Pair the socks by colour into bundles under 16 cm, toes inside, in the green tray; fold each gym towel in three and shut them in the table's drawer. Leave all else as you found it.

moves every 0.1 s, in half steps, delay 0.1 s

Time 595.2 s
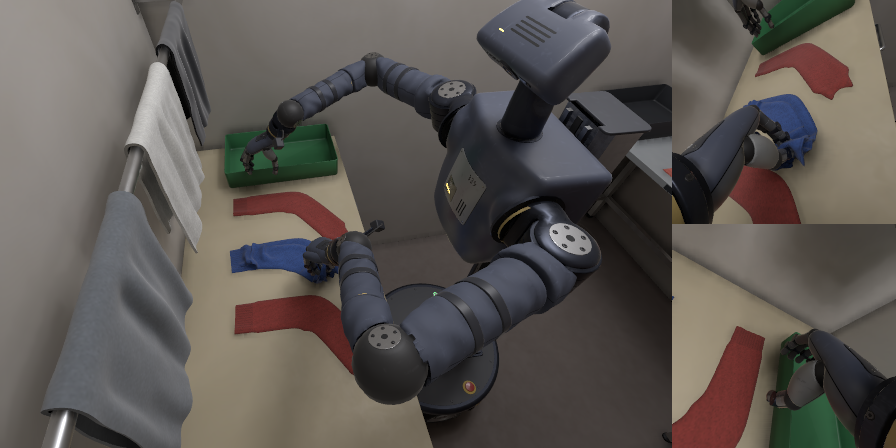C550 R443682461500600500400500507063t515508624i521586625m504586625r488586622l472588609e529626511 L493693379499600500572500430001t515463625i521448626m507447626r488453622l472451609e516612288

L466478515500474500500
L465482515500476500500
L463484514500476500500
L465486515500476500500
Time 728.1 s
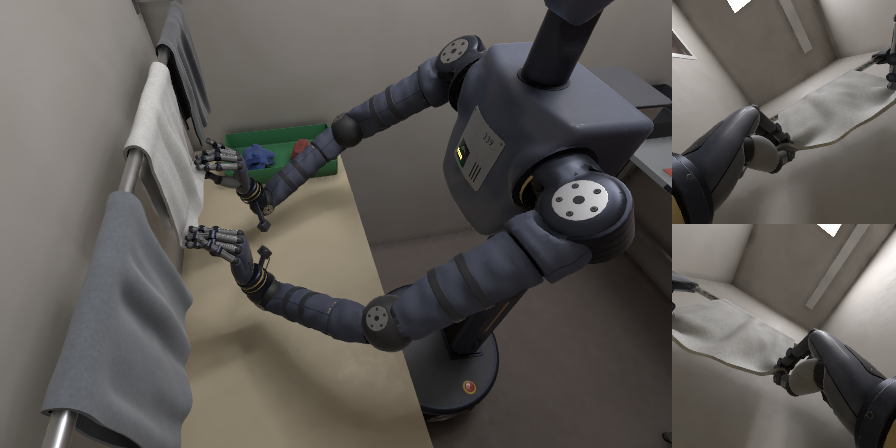C550 R425627402419451468549413510000t515536625i522549625m507548626r488547621l472588610e509642457 L434628353413450499451587491000t516465624i521449626m502452626r488453622l473412610e523640314

R533456508505500476500 L536454505505500476500
R535450509505500474500 L540446505504500472500
R535446507506500473500 L538442505504500472500e527486435
R533444506506500473500 L535442507506500473500e521484448
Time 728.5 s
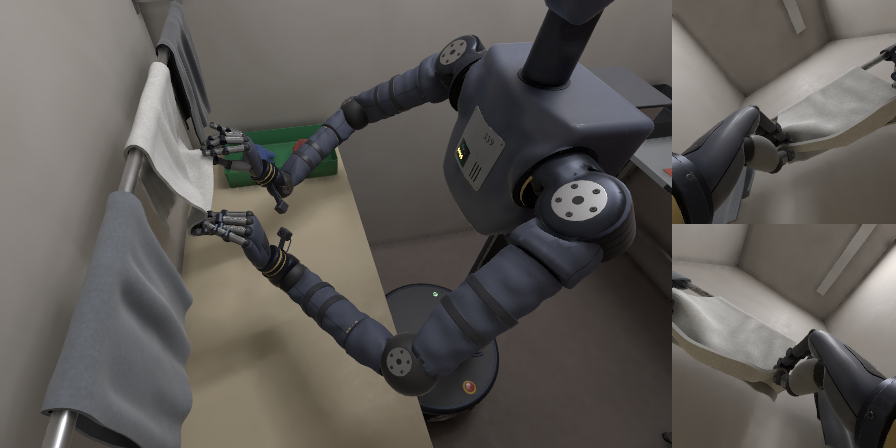C550 R431618404411468467532405506000t515536625i522549625m507548626r488547621l472588610e515641475 L441619354405468497469595494000t516465624i521449626m502452626r488453622l472412610e529640297

R529442506506498473500 L531440506506502473500
R527442506504498472500 L527440506506502473500
R526440505504500472500 L526438503506500473500
R524440505506500473500e509470536 L526438503506500473500
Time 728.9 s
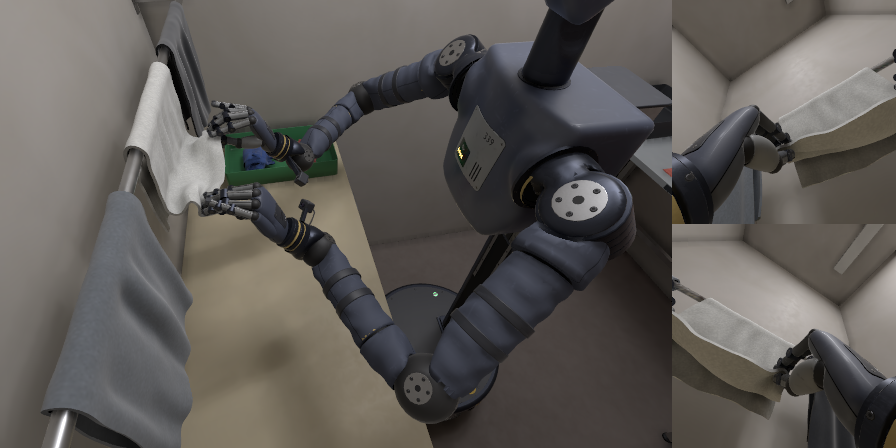C550 R438606405406490466510401502000t515536625i522549625m507548626r488547621l472588610e521636488 L447606355401490497490600498000t516465624i521449626m502452626r488453622l472412610e533637287

R524438505506500473500e500462532 L524438503506500473500
R522436505506500473500e494456527 L520438503506500473500e483472494
R518436504506500473500e487448522 L518438502506500473500e476464499
R516436504506500471500e481440520 L516436502506500473500e471462504
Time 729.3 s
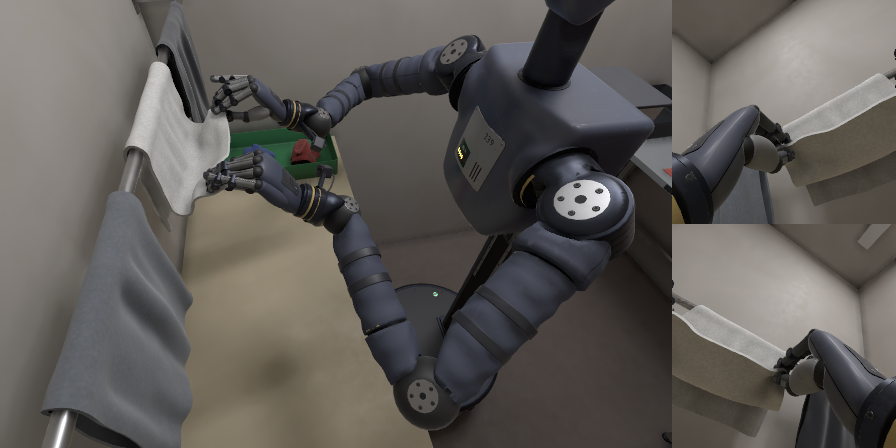C550 R443593406407512466488401498000t515536625i522549625m507548625r488547621l472588610e521629495 L452593356401512497512599503000t516465624i521449626m502452626r488453622l472412610e532632284

R516442502506500473500e480440515 L514442504506500473500e469462508
R512450502503500476500e481444510 L512450504503500476500
R508464501502500482500 L508464501502500482500
R504476501504500488500 L504476501503500490500t504463481
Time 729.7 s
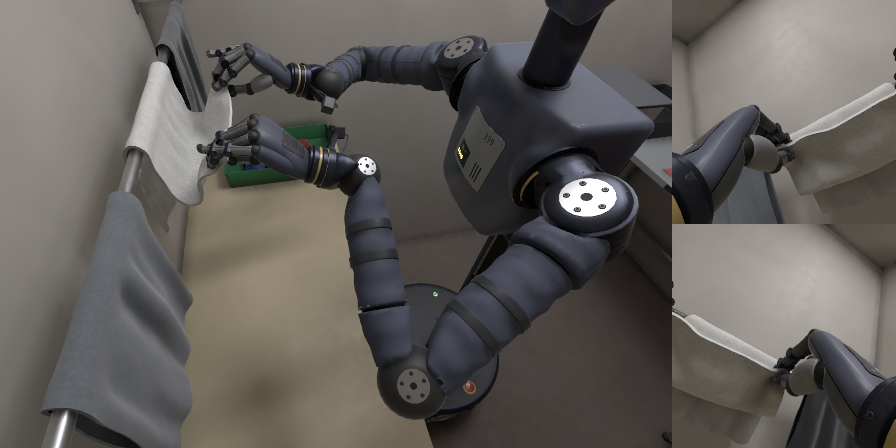C550 R446582406411530467470405494000t515536625i522549625m507548625r488547621l472588610e517616498 L455582357405530498530595506000t516465624i521449626m502452626r488453622l472412610e526624286

R502488500 L502488500501500496500
R500496500 L500496500500500498500
Lm503511494
L500500500
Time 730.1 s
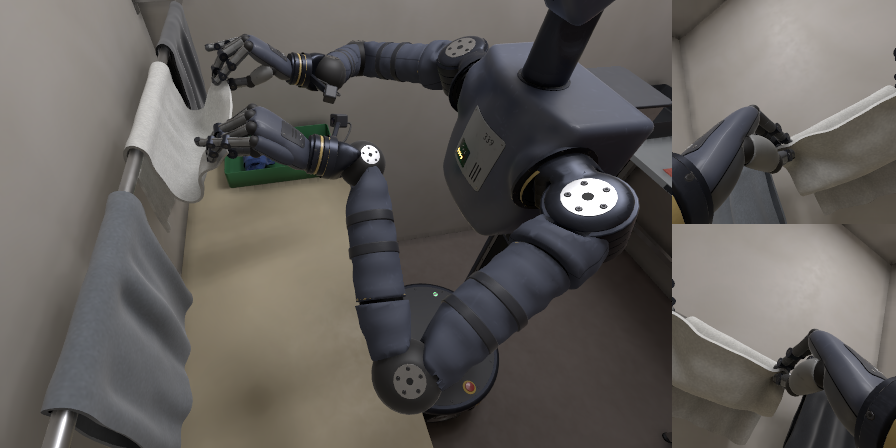C550 R446580406412534467467406493000t515536625i522549625m507548625r488547621l472588610e516612499 L455580357406534498533594507000t516465624i521449626m502452626r488453622l472412610e524621287

hold
B497500500
B489500500
B477500500
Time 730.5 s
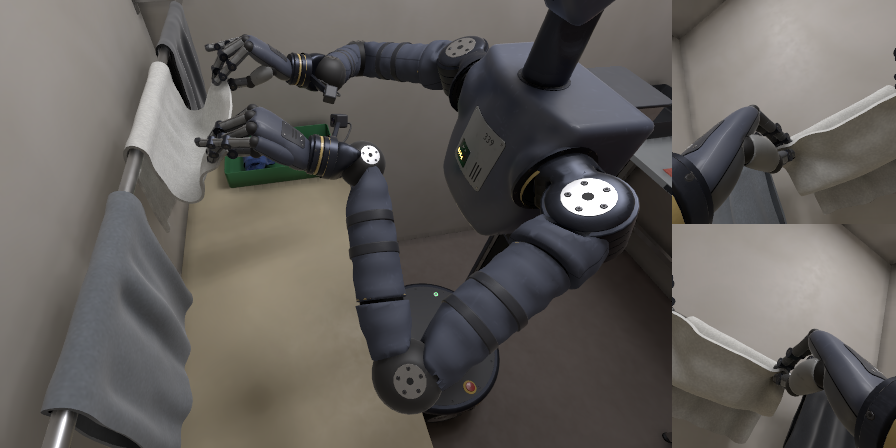C550 R446580406412534467466406493000t515536625i522549625m507548625r488547621l472588610e516612499 L456580357406534498534594507000t516465624i521449626m505452626r488453622l472412610e524621287

B465500500
B455500501
B447500501
B441500501
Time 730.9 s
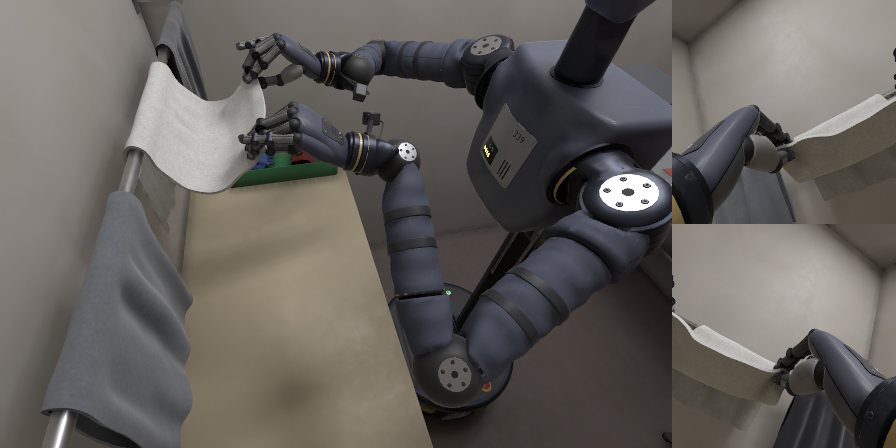C550 R463580409412534467467406493000t515536625i522549625m507548625r488547621l472588610e531612501 L473580359406534498533594507000t516465624i521449626m505452626r488453622l472412610e538622289

B438500501
B438500501
B439500501
B443500501
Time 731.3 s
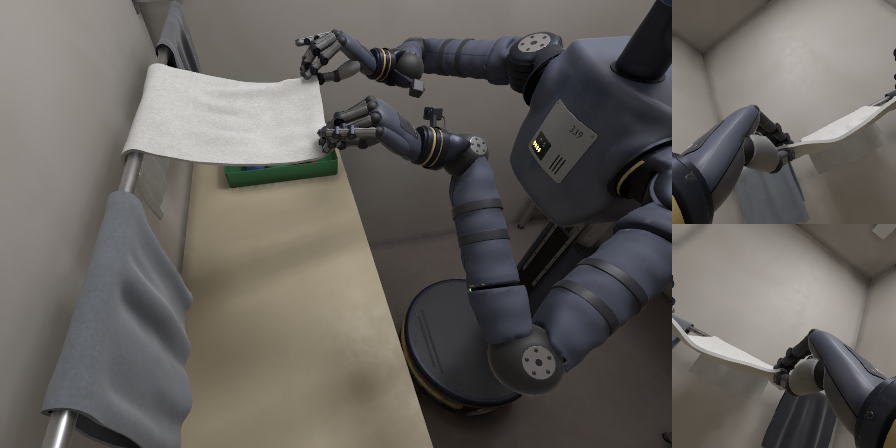C550 R491580412412534467467406493000t515536625i522549625m507548625r488547621l472588610e557612504 L500580362406533498533594507000t516465624i521449626m505452626r488453622l472412610e565622292

B450500501
B460500500
B470500500
B481500500
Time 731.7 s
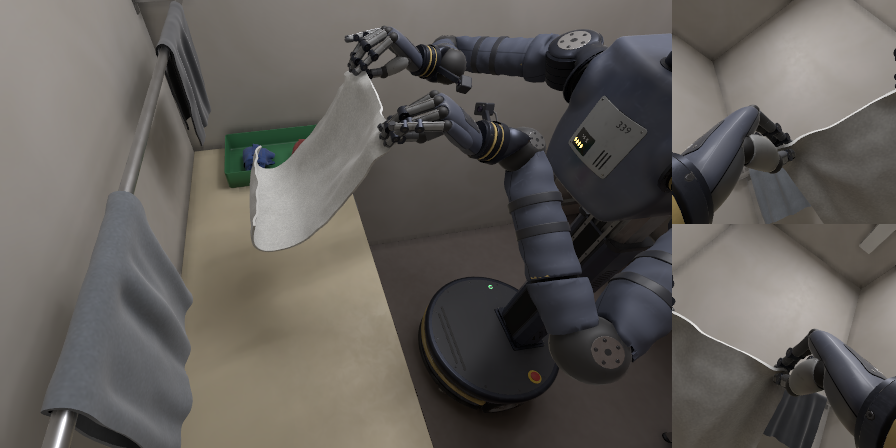C550 R512579415412533467467406493000t515536625i522549625m507548625r488547621l472588610e579612507 L522579365406533497533594507000t516465625i521449626m505452626r488453622l472412610e588622295

hold
hold
hold
hold
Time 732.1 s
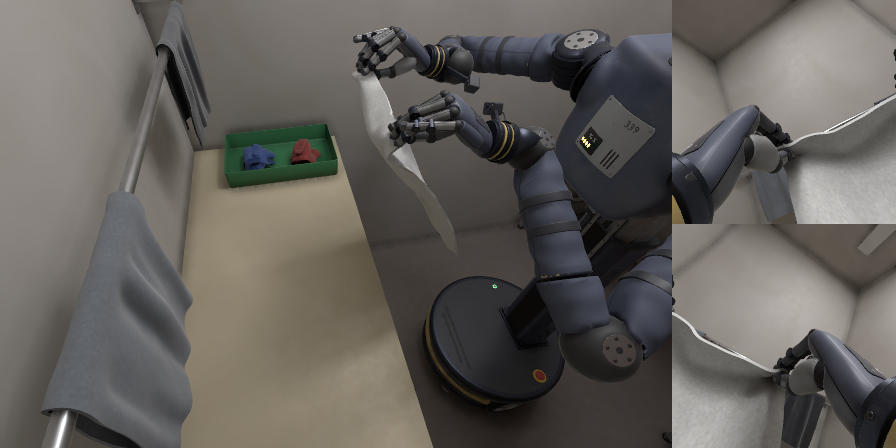C550 R514580415412534467467406493000t515536625i522549625m507548625r488547621l472588610e584612508 L524580365406534497533594507000t516465625i521449626m505452626r488453622l472412610e593622296

hold
hold
hold
hold
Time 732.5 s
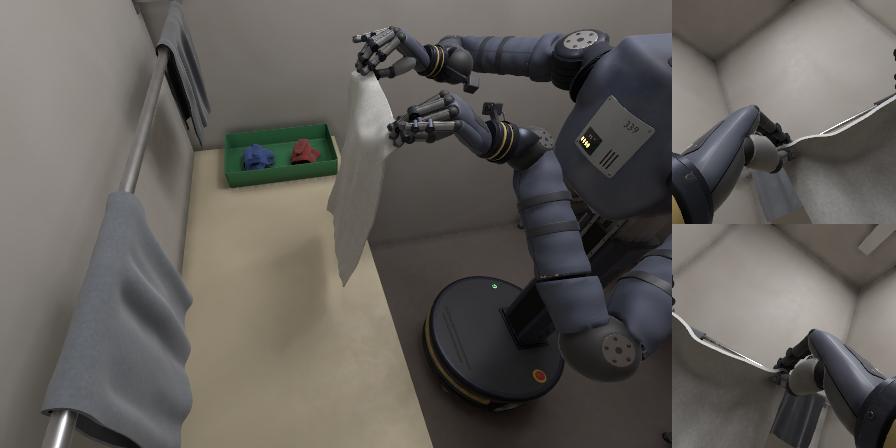C550 R515580415412534467467406493000t515536625i522549625m507548625r488547621l472588610e584612508 L524580366406533497533594507000t516465625i521449626m505452626r488453622l472412610e593622296

hold
hold
hold
hold
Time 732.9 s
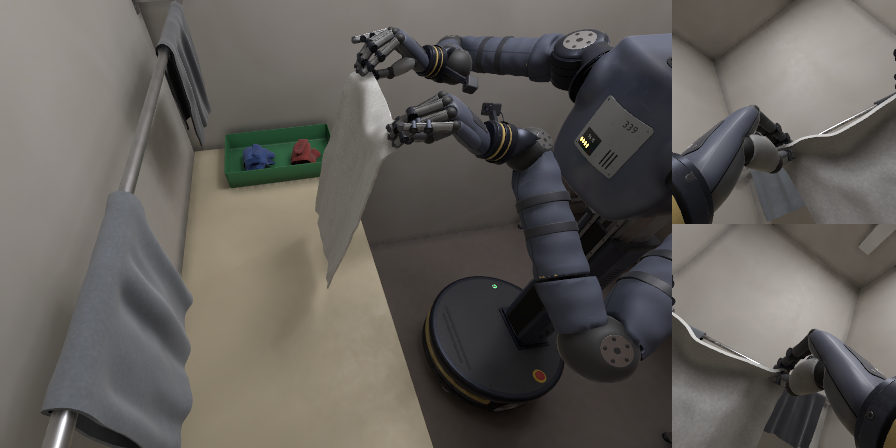C550 R514580415412534467467406493000t515536625i522549625m507548625r488547621l472588610e584612508 L524580365406534497533594507000t516465625i521449626m505452626r488453622l472412610e593622296

hold
hold
hold
hold
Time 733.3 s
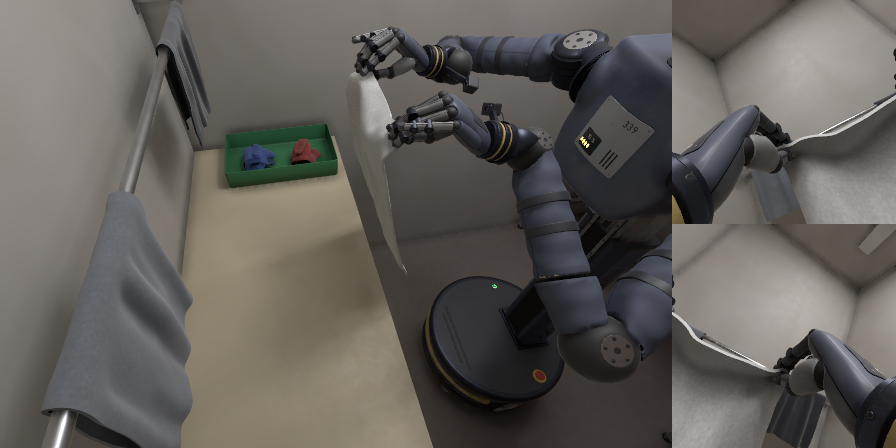C550 R514580415412534467467406493000t515536625i522549625m507548625r488547621l472588610e584612508 L524580365406534497533594507000t516465625i521449626m505452626r488453622l472412610e593622296

hold
hold
hold
hold
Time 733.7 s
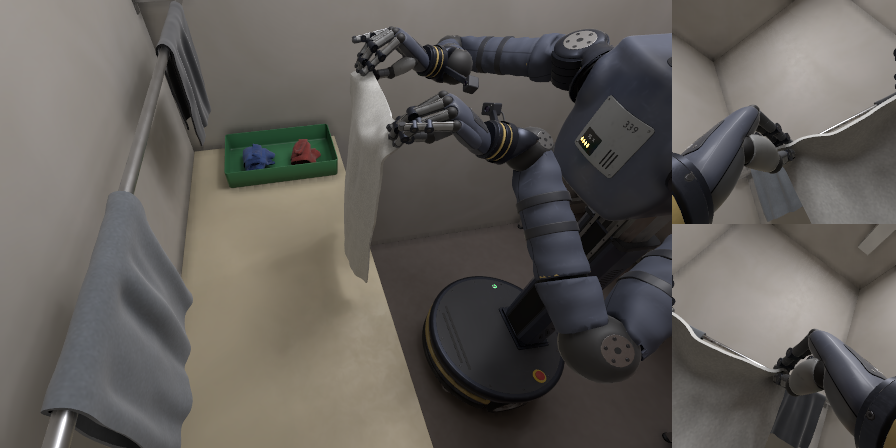C550 R514580415412534467467406493000t515536625i522549625m507548625r488547621l472588610e584612508 L524580365406533497533594507000t516465625i521449626m505452626r488453622l472412610e593622296

hold
hold
hold
hold
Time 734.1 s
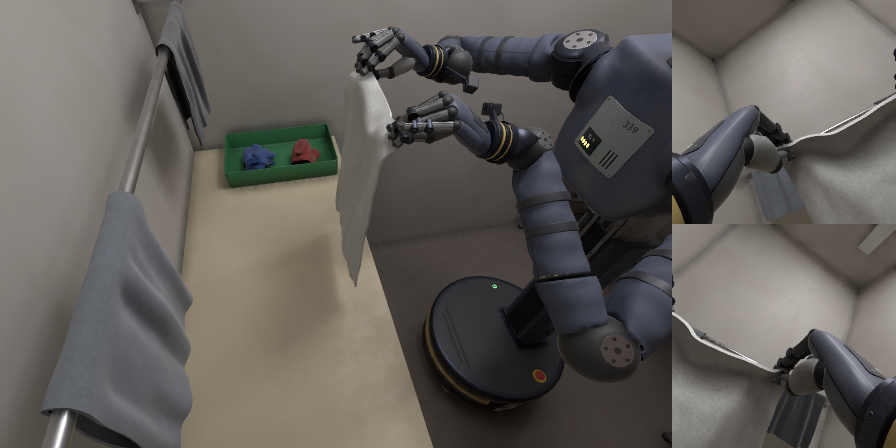C550 R514580415412534467467406493000t515536625i522549625m507548625r488547621l472588610e584612508 L524580365406533497533594507000t516465625i521449626m505452626r488453622l472412610e593622296

hold
hold
hold
hold
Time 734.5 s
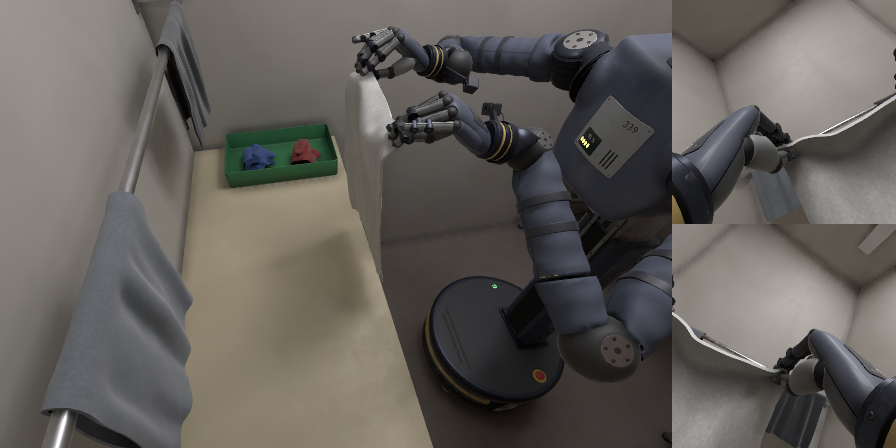C550 R514580415412534467467406493000t515536625i522549625m507548625r488547621l472588610e584612508 L524580365406534497533594507000t516465625i521449626m505452626r488453622l472412610e593622296

hold
hold
hold
hold
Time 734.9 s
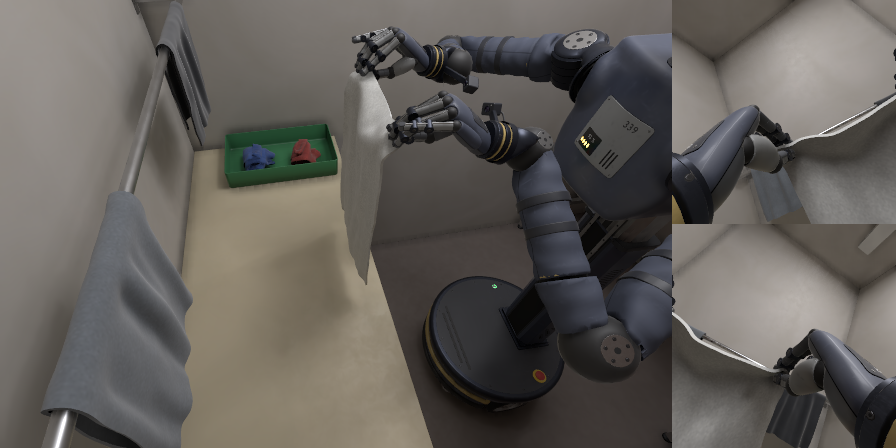C550 R514580415412534467467406493000t515536625i522549625m507548625r488547621l472588610e584612508 L524580365406534497533594507000t516465625i521449626m505452626r488453622l472412610e593622296

hold
hold
hold
hold
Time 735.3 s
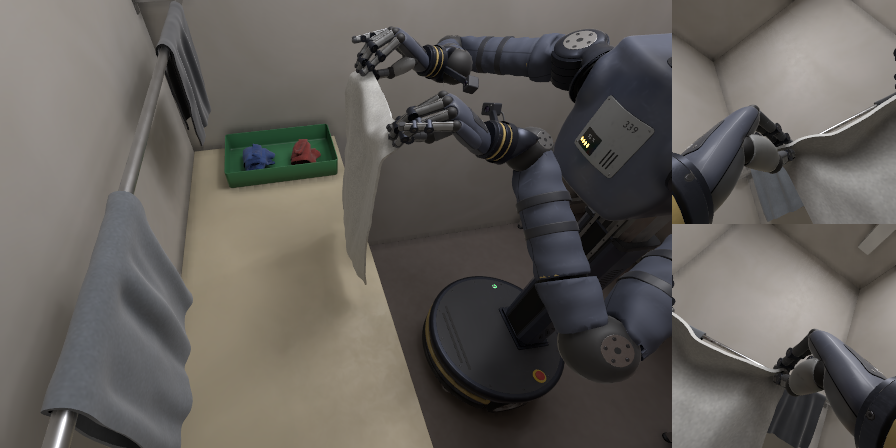C550 R514580415412534467467406493000t515536625i522549625m507548625r488547621l472588610e584612508 L524580365406534497533594507000t516465625i521449626m505452626r488453622l472412610e593622296

hold
hold
hold
hold
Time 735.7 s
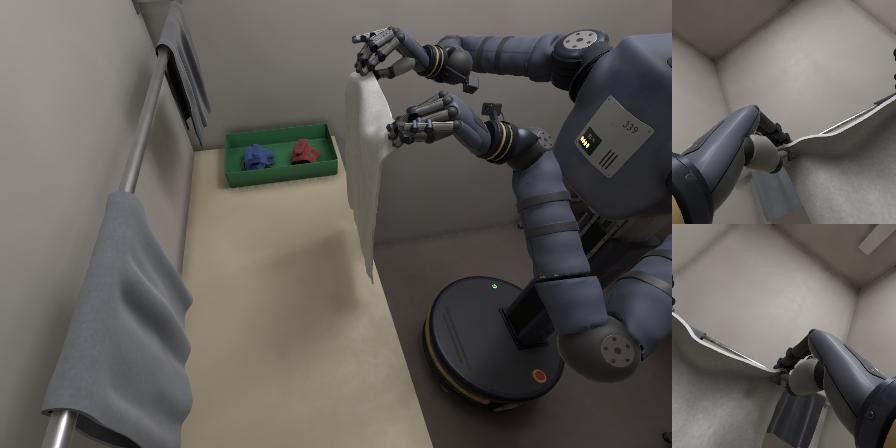C550 R514580415412534467467406493000t515536625i522549625m507548625r488547621l472588610e584612508 L524580365406534497533594507000t516465625i521449626m505452626r488453622l472412610e593622296

hold
hold
hold
hold
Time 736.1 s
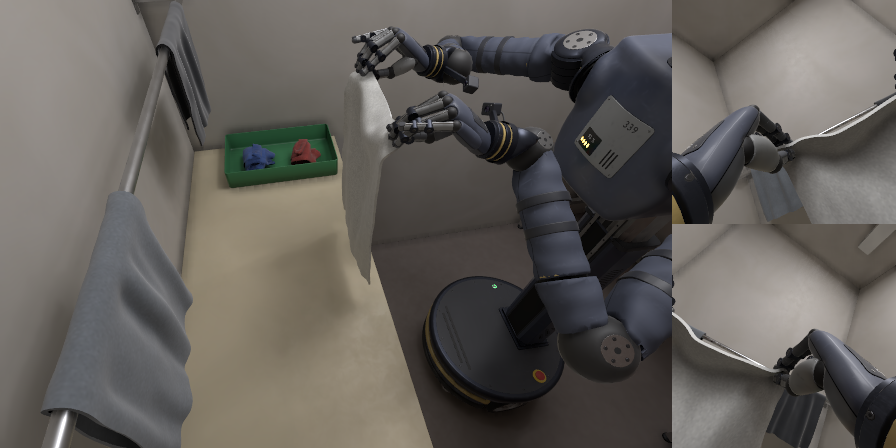C550 R514580415412534467467406493000t515536625i522549625m507548625r488547621l472588610e584612508 L524580365406534497533594507000t516465625i521449626m505452626r488453622l472412610e593622296

hold
hold
hold
hold
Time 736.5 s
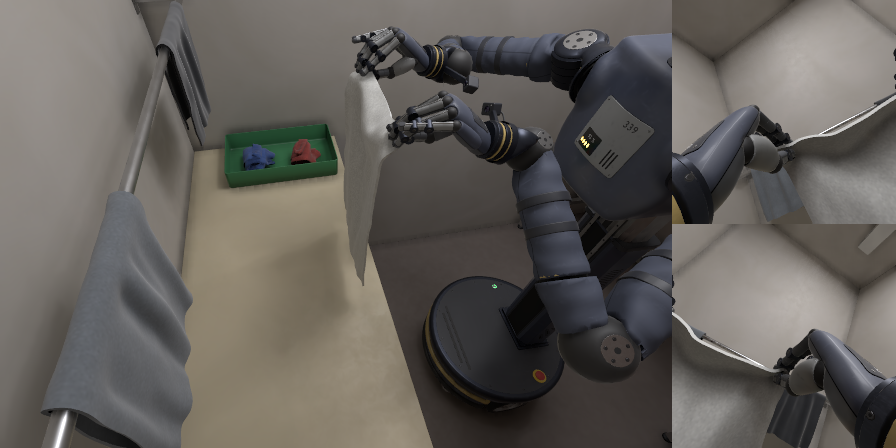C550 R514580415412534467467406493000t515536625i522549625m507548625r488547621l472588610e584612508 L524580365406534497533594507000t516465625i521449626m505452626r488453622l472412610e593622296

hold
hold
hold
hold
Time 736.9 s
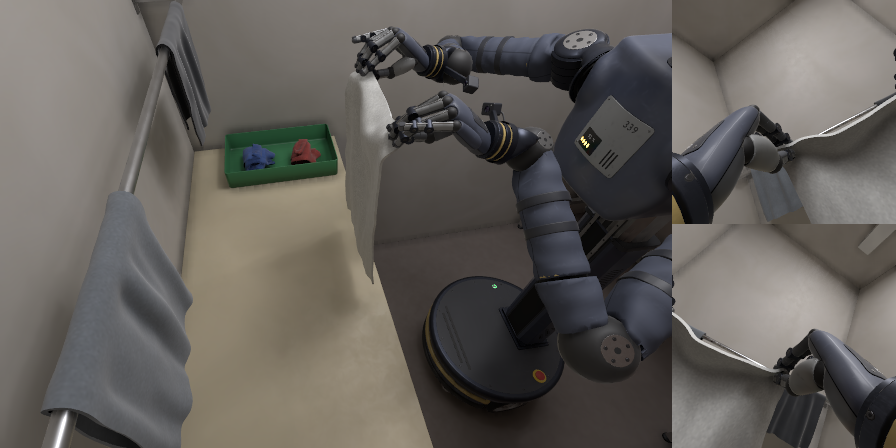C550 R514580415412534467467406493000t515536625i522549625m507548625r488547621l472588610e584612508 L524580365406534497533594507000t516465625i521449626m505452626r488453622l472412610e593622296

hold
hold
hold
hold
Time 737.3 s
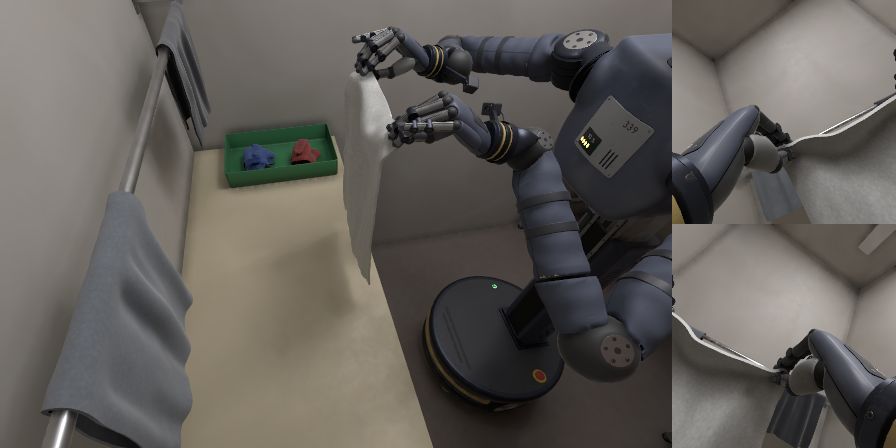C550 R514580415412534467467406493000t515536625i522549625m507548625r488547621l472588610e584612508 L524580365406534497533594507000t516465625i521449626m505452626r488453622l472412610e593622296

hold
hold
hold
hold
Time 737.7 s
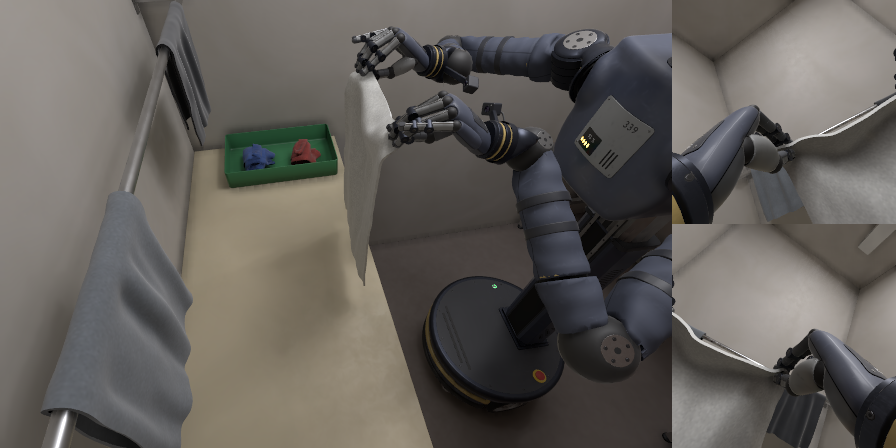C550 R514580415412534467467406493000t515536625i522549625m507548625r488547621l472588610e584612508 L524580365406534497533594507000t516465625i521449626m505452626r488453622l472412610e593622296

hold
hold
hold
hold
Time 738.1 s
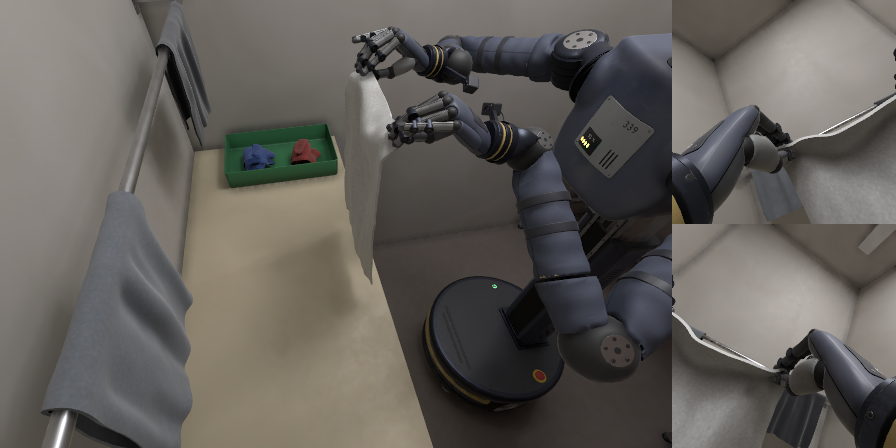C550 R514580415412534467467406493000t515536625i522549625m507548625r488547621l472588610e584612508 L524580365406534497533594507000t516465625i521449626m505452626r488453622l472412610e593622296

hold
hold
hold
hold
